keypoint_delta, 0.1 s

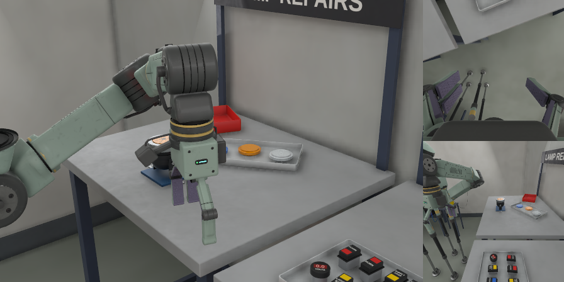R -37 416 705, 0 100 0, 31 0 -95, 120. Base. Camera 615, -1 37 93, 100 3 0

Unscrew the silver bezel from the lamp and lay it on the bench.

R500500500 B510536500
